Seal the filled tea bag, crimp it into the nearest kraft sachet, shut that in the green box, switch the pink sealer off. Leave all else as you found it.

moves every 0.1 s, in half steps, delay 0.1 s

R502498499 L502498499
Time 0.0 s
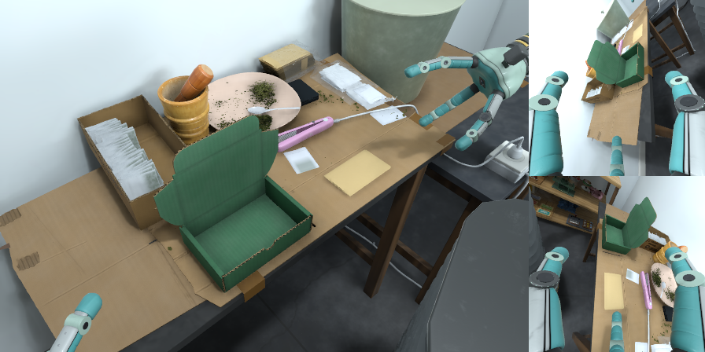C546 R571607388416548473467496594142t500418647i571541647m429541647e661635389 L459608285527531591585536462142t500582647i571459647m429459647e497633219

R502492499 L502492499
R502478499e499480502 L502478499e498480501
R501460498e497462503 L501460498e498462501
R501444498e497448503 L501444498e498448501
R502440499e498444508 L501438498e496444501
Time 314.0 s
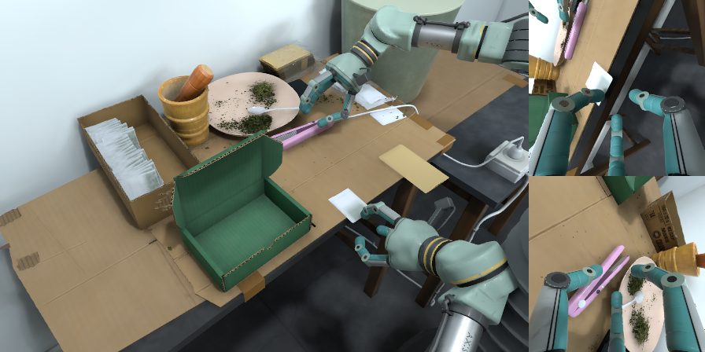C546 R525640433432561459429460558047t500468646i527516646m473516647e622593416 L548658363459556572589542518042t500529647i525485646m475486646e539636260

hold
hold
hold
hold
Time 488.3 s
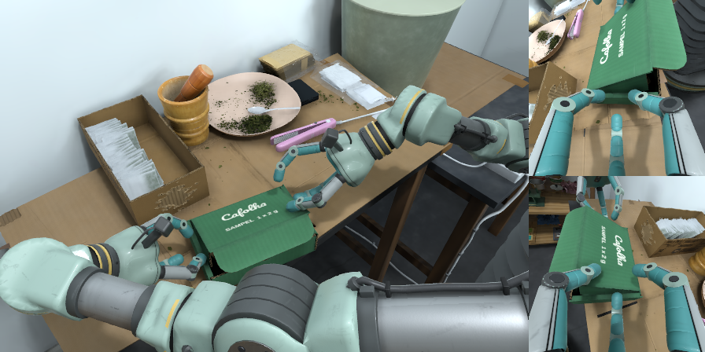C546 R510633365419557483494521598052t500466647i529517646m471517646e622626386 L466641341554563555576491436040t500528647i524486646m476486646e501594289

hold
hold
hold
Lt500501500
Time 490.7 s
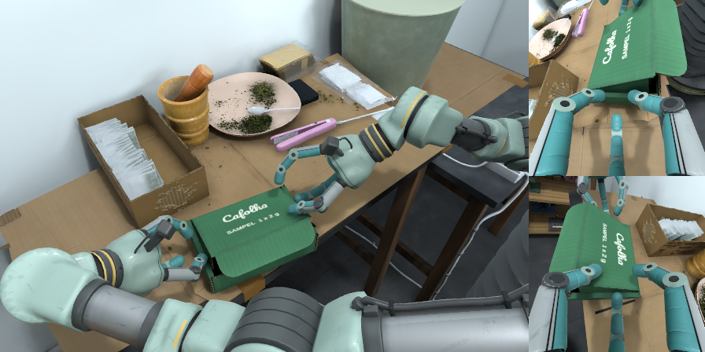C546 R511634364421560486492513599051t500466646i529517646m471517646e620625386 L466641340552562559579491440039t500527646i524486646m476486646e503599285

Lt500506503
Rt500498501
hold
Lt500507502
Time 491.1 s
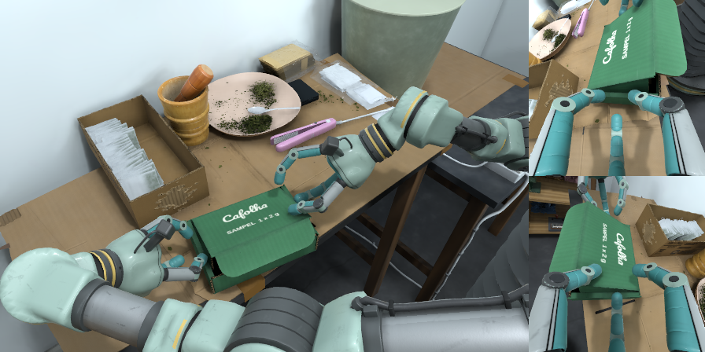C546 R511634364421560486492513599051t500466646i529517646m471517646e620625386 L466641340552562559579491440039t500527647i524486646m476486646e503598285

hold
hold
hold
Lt500507502
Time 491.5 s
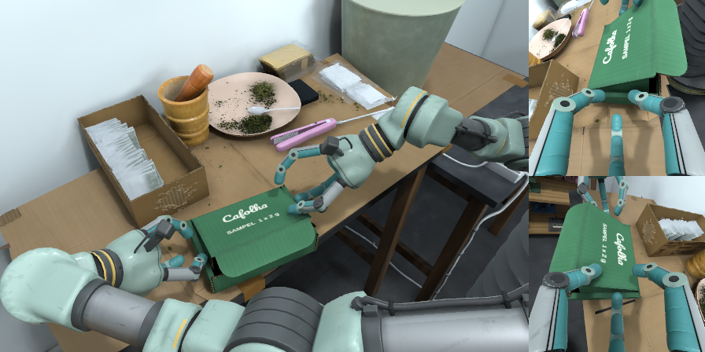C546 R511634364421560486492513599051t500466647i529517646m471517646e620625386 L466641341552562559580491440040t500527647i524486646m476486646e503598285

hold
hold
hold
Lt500508503
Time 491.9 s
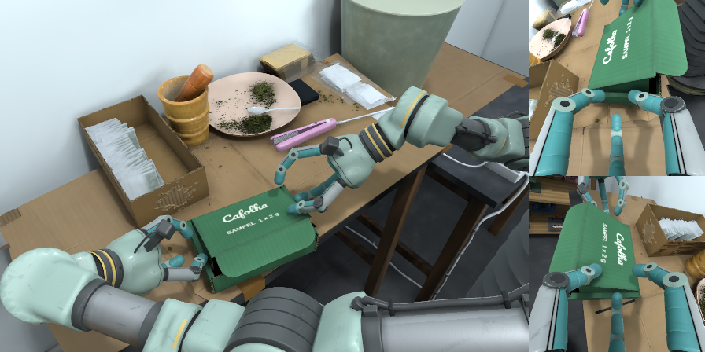C546 R511634364421560486492513599051t500466647i529517646m471517646e620625386 L466641341552562559580491440040t500528646i524486646m476486646e503599285

hold
hold
hold
hold
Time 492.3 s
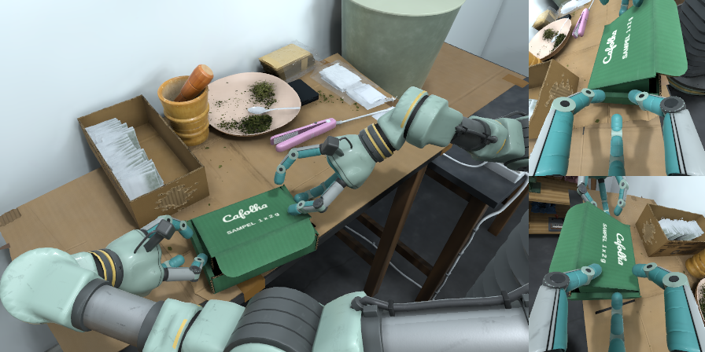C546 R511634364421560486492513599051t500466647i529517646m471517646e620625386 L466641341552562559580491440040t500528646i524486646m476486646e503599285

hold
hold
R500488500t500498500
R499476502
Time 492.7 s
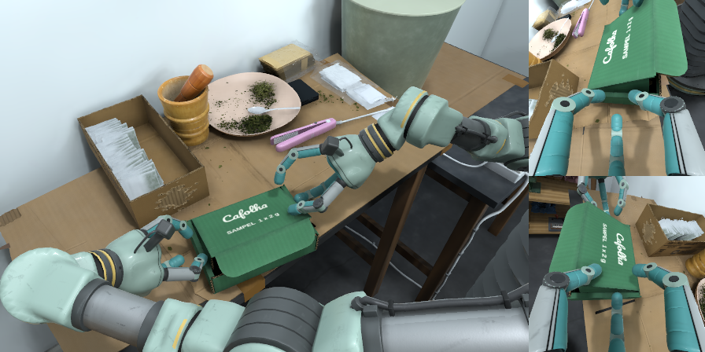C546 R511634364421560486492513599051t500466647i529517646m471517646e620625386 L466641341552562559580491440040t500528646i524486646m476486646e503599285

R501456502499500504500
R504444501495500509500 L512520495
R513450491487502517500t500501500
R520466481480502525500
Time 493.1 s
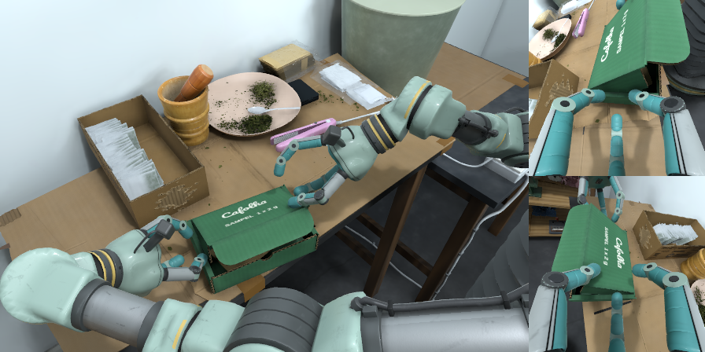C546 R511628365420558485492513599053t500465647i529517646m471517646e619624388 L466641341552562559580491440040t500528647i524486646m476486646e503599285

R528484469482502526500
R528494462487502521500
R521510463497500512500
R515524469503500505500
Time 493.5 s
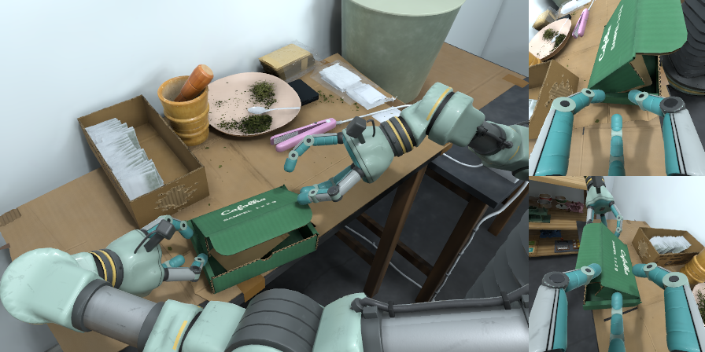C546 R514623360412544481490522597052t500466647i529517646m471517646e626630383 L466641340552562559580491440040t500527647i524486646m476486646e503599285

R508532479506498500500
R506536487
R504536493501498498500
R504538495
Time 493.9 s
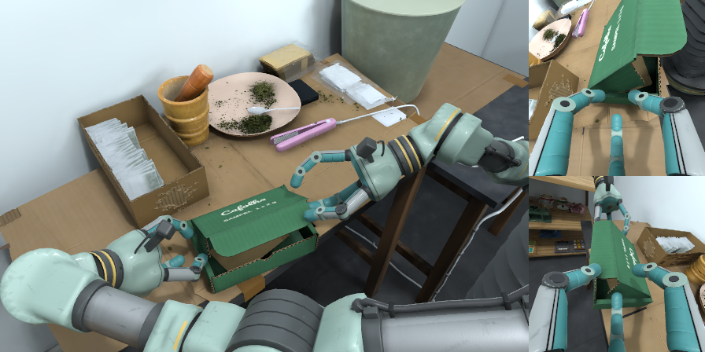C546 R516628355412543482490520597052t500466647i529517646m471517646e629634379 L466641340551562559580491440040t500527646i524486646m476486646e503599285

R504534499496498501500t500501500 Lt500509502
R504528501493498502500
hold
R501508502498500501500
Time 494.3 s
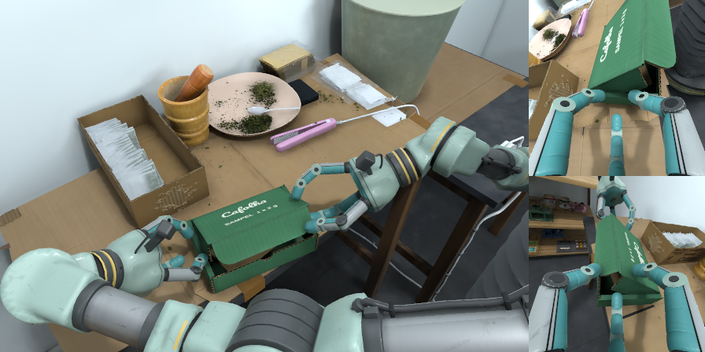C546 R517634355412542479488523597052t500465647i529517646m471517646e632636379 L466641341551562559580491440040t500528646i524486646m476486646e503599285

hold
Rt500502499m498500501
Rt500503499m497501501
R500502500501498498500 Lt500508503
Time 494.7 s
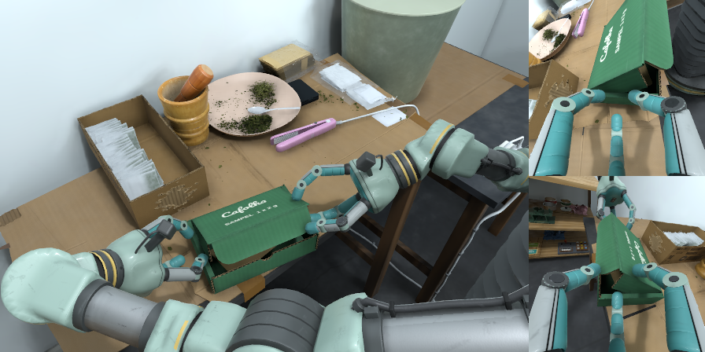C546 R517635355411541479488524596051t500465647i529517646m473516646e633636379 L466641341551562559580491440040t500528646i524486646m476486646e503599285

R501496502497490489500m496501501
R503490503492484479500m495501501e472458559
R503488503484492477500t500503499e469460547
R501488498478506477500m498500500
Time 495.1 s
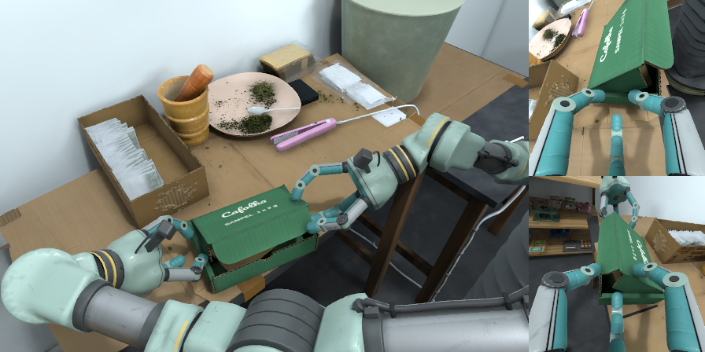C546 R517634355415546474485527595053t500465647i529517646m471517647e631633383 L466641341551562559580491440040t500528646i524486646m476486646e503599285

R497492495471516477500m501500500
R496492493471520479500
R496494493471520479500t500502500m502500500 Lt500507503
R496494493474520482500
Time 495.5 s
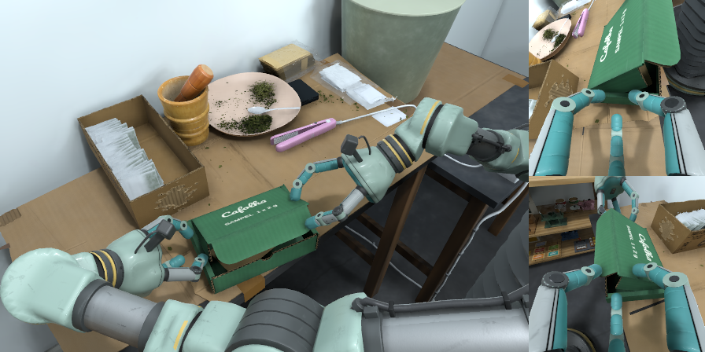C546 R517633354420553471496543590052t500467646i530517646m470517647e626630384 L466641341551562559580491440040t500528646i524486646m476486646e503599285

R497498495492514493500t500501501
R499500498510508507500t500500501
R502502501527504516500i498500501
R502502501532504518500t500499500
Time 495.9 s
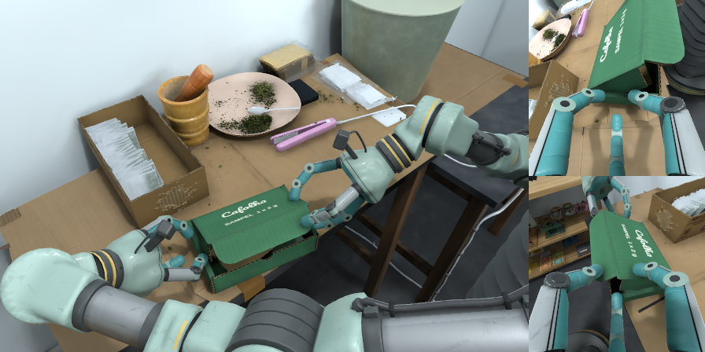C546 R517633353420555475507550587051t500468647i530517646m471517647e625631380 L466641340552562559580491440040t500528646i524486646m476486646e503599285

R504504501534504518500i499500500
R502504501530504517500
R501512502526502512500
R499516502517500505500
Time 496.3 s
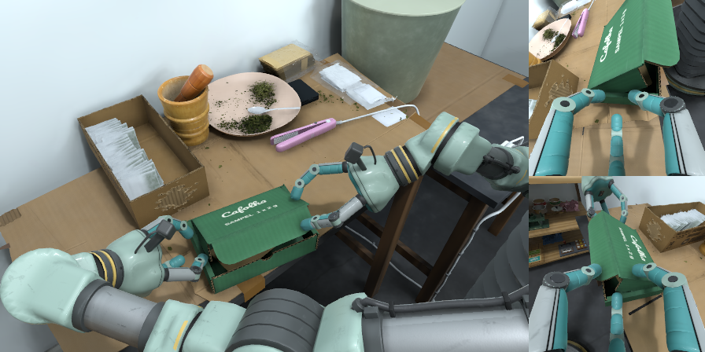C546 R517633354414550486504533594052t500466647i529517647m471517647e628635376 L466641340552562559580491440040t500527646i524486646m476486646e503599285

R499516504
hold
hold
R502504501502500499500
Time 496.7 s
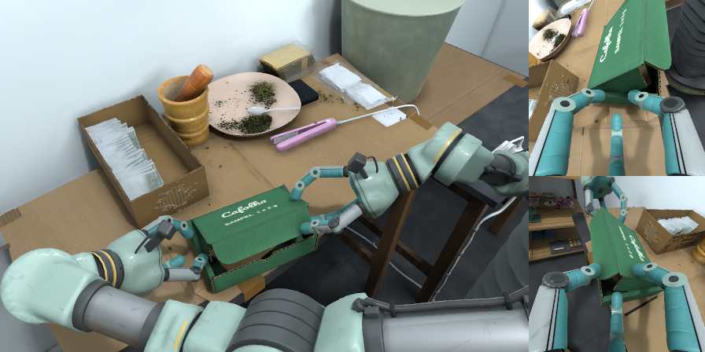C546 R516635354413548490504527596051t500466647i530517647m473516646e629636376 L466641340551562559580491440040t500527646i524486646m476486646e503599285

Rm497501501
Ri499500500m496502501 Lt500508502
L509518497
L507508498
Rm495502501 L505498497
L505494497
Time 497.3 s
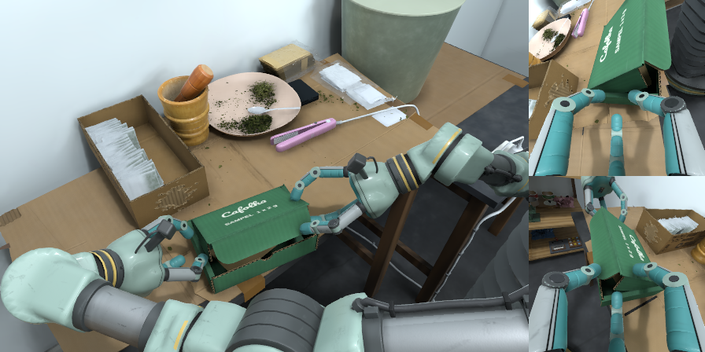C546 R516635354413549490504526596051t500466647i530517647m473516646e629636375 L466641340552562559579491440040t500527646i524486646m476486646e503599285

Ri498500500m494503501 L503494497t500507502
Rt500502499 L503496497t500503501
Rm493503501 L504502499t500501500
R501504502m492503501 L504510499t500499500
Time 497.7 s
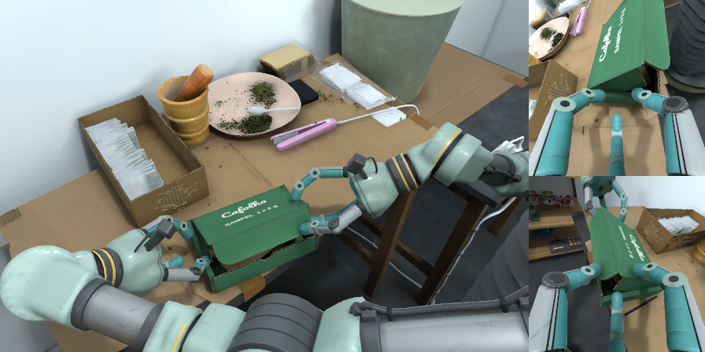C546 R516635354413549490504526596051t500466647i530517647m473516646e629636376 L466641340551563558579491440044t500533648i524486646m476486646e503599284

R501504502503498497500 L506518500t500498499
R501500502505496485500 Lt500496499
R503496505508494471500t500503500i499499499m491503502 L506518500t500495499
R503492505511492462500e438452526 L504518499t500494500
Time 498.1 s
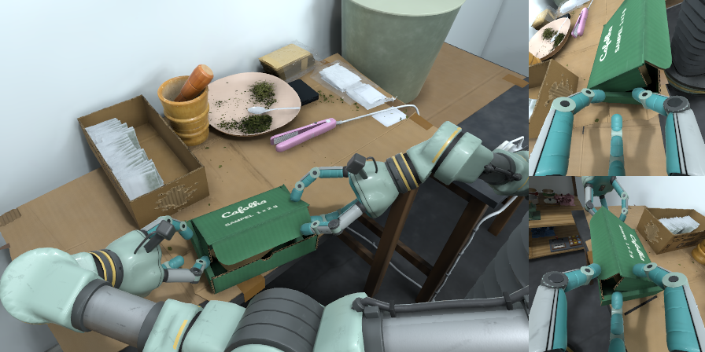C546 R517635354415551490503525597052t500465646i530517647m472517646e628635376 L466641340551563559579491440044t500534647i524486646m476486646e503598285

R503490505512492460500 Lt500493500
R501496504511494470500m499500500 Lt500492499
R501502504509496484500m505499499 Lt500491499
R500508506509498492500t500504499m506498499 Lt500490498
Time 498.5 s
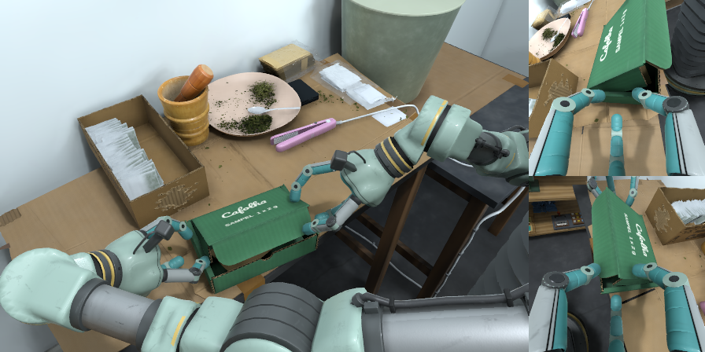C546 R517634355428569490504518598056t500465647i529517646m465519648e617627380 L466641340552562559579490440044t500534648i524486646m476486646e502597286

R500510508507498496500 Lt500489498
R498512508509500497500 Lt500489498
R498516508509500497500t500504499i499501501 Lt500488497
R498518508511502497500i498501501 Lt500487497
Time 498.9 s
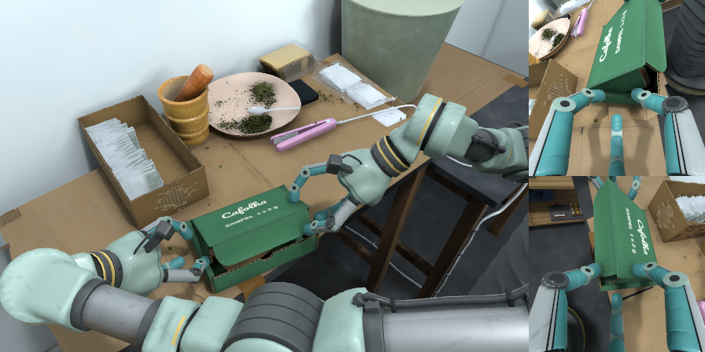C546 R517635355431572493503513599053t500465647i530516646m470517647e616625380 L466641340552562559579490440043t500532648i524486646m476486646e502597286

R498518508511502499500 Lt500487497
Rt500504500i496501500 Lt500486497
Ri494501500
Lt500486496
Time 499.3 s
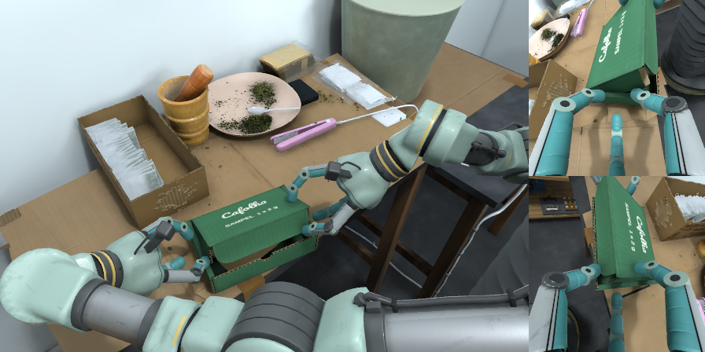C546 R517637356431572497504507600054t500466647i533517647m470517647e616626379 L467641340552562558579490440042t500531647i524486646m476486646e502597286

Rt500503499i492500499 Lt500485496
R499510504i491500499
L501516502t500484495
Ri490500499 L502512501
Ri489500499 L502504499t500483495
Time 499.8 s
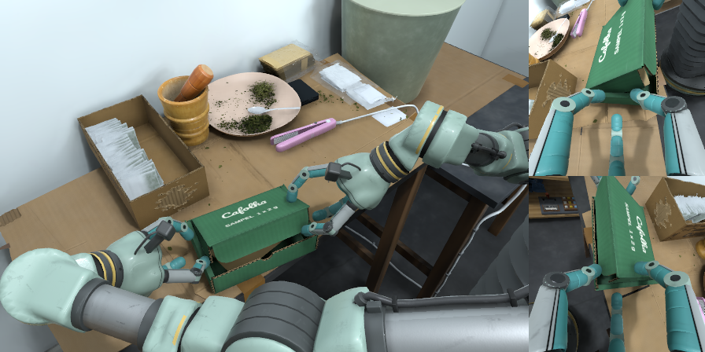C546 R517637356431572498504507600054t500467646i533517647m470517647e616626379 L467641340552562558579490440042t500531647i524486646m476486646e502597286

L501496496
Rt500502500i488499499 L495488494
R502504501501500498500i489498498 L492478493t500496498
R505496497 L492460491t500509503
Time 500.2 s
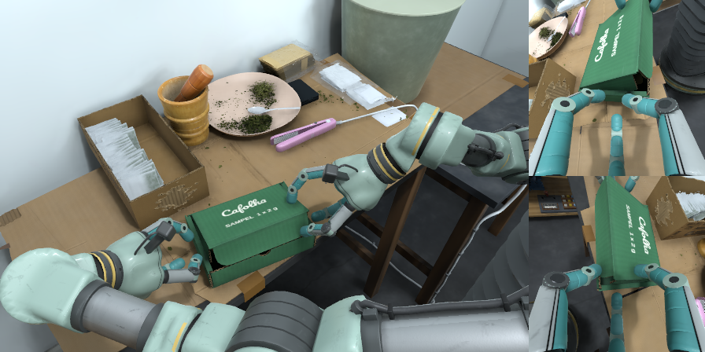C546 R516639357432573498504507600053t500467647i529520647m470517647e616626379 L466642339552563558579490440032t500516643i524486646m476486646e503599284

Rt500503499i493496498 L497442491t500512503
L500430494501502502500t500510503
Ri495495498 L510430501504510507500
L522440504509518513500
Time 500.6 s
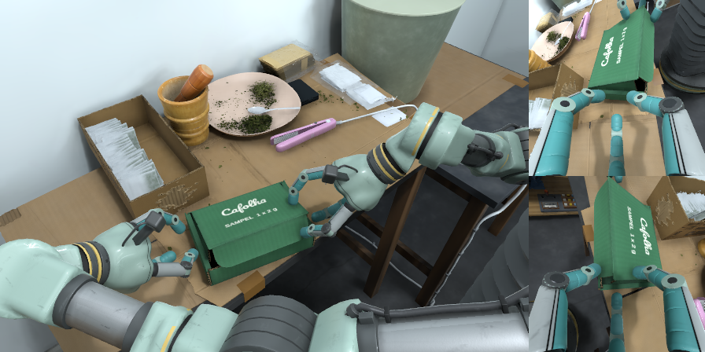C546 R517638357432573498504506600052t500466647i526519647m470517647e616626379 L464633338551564558579492439039t500526646i524486646m476486646e502596282

Ri496495498 L533458508512526516500
Rt500504499i497495498 L539474509513530519500e500502485
Ri498495498 L540484512513532519500e500498487
L540486512515534521500e499498489
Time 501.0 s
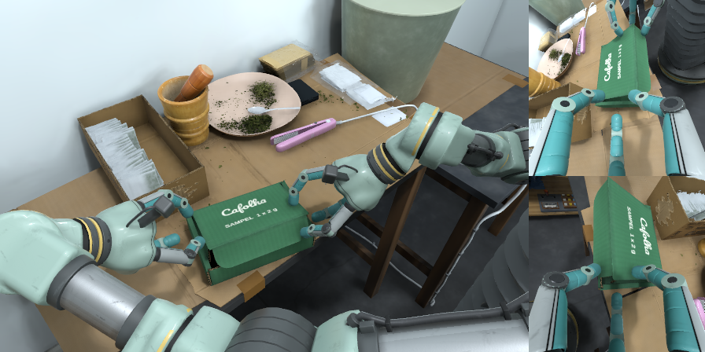C546 R517638357432573498504506600051t500465647i526518646m470517647e616626379 L469625339553565555570503429040t500528647i524486646m476486646e501596279

Ri499496499 L540488512515534519500e500500494
Rt500504499 L540488512515534519500e501502496
Ri499498500 L540488512513532519500e501502498
Ri500498500 L542486514515532521500e499500498
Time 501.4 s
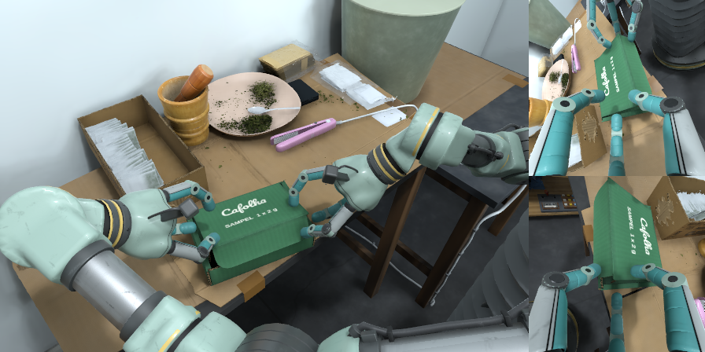C546 R517639357432573498504507600051t500466647i527515645m470517647e616626379 L475623341555567549552518417040t500528647i524486646m476486646e501597276

Rt500504499i500499500 L542488512515532521500
L540488512513532520500
Ri500500501 L533490508510528515500e499498502
Rt500502500i500501501 L525490507509520511500e498494501
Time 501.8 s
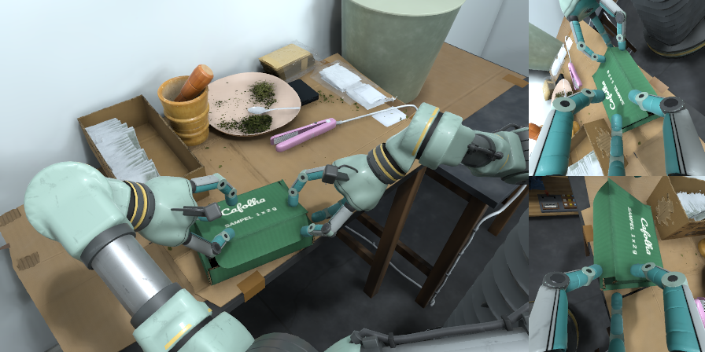C546 R517638357432573498504507600050t500468646i528515646m470517647e616626379 L482622344556571544531531410040t500528647i524486646m476486646e502598274

Rt500501500 L515494505507512506500
Ri500501500
L504498499
Rt500499500i500501500
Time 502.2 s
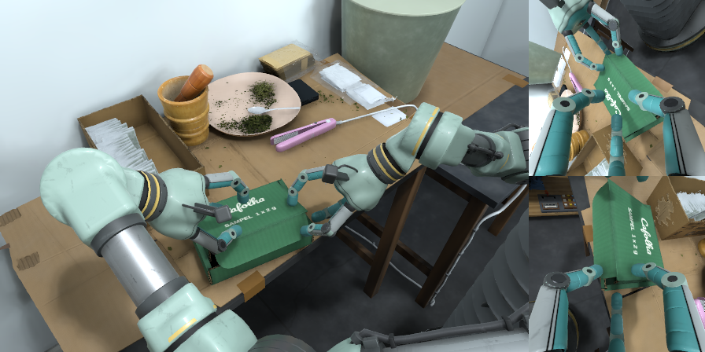C546 R517638357432573498504507600050t500468646i529516647m470517647e616626379 L485621345556572541521536409040t500528647i524486646m476486646e502597274

hold
Ri500501500
hold
Rt500499501 L504496501
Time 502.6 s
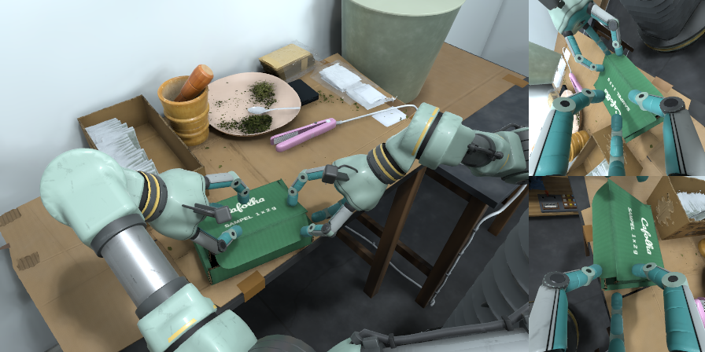C546 R517638357432573498504507600051t500467646i529516647m470517647e616626379 L485621345556572541521536409040t500528647i524486646m476486646e502597274

L506498508496496499500
L507502519491492495500
L510506536484486491500
L512510551477480485500
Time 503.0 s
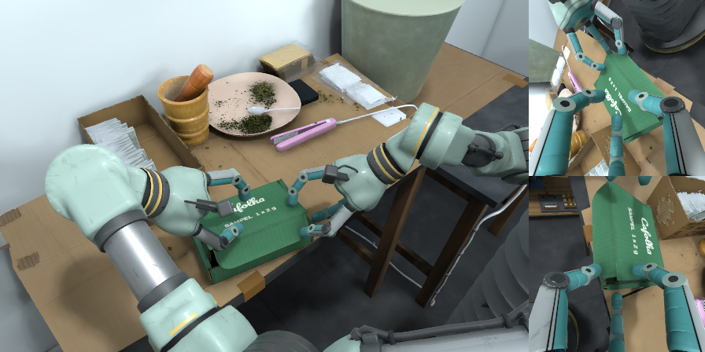C546 R517638357432573498504507600052t500466647i529517647m470517647e616626379 L486622347556572540524532409040t500528647i524486646m476486646e502597275

L513512560474476482500
L515512563472474481500
L517512563472474483500
L517514563472474483500
